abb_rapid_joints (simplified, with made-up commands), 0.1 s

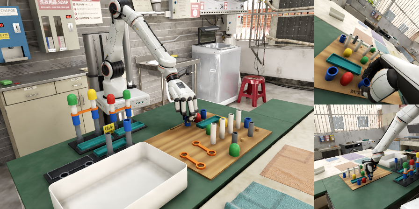R joints -22 13 126 -84 19 94, 599 169 869, 7 0 -100, 100 -7 7, 21, tips 22 45 175, 34 87 177, 9 88 177, -14 57 92, -30 55 83. Torso joints 478. Base. Camera 1417 -451 1317, -82 46 -34, 50 86 -6
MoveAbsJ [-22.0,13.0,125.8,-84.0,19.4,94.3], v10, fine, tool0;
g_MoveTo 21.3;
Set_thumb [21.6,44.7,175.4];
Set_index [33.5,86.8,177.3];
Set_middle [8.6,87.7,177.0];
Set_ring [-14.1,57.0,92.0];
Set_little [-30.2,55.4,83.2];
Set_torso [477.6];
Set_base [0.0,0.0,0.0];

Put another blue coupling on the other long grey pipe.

g_MoveTo 5.1;
Set_thumb [23.6,65.7,169.4];
Set_index [31.5,77.8,174.3];
Set_middle [8.7,78.6,173.0];
Set_ring [-14.1,57.0,88.0];
Set_little [-29.2,56.4,79.2];
Set_base [-0.1,0.0,0.0];
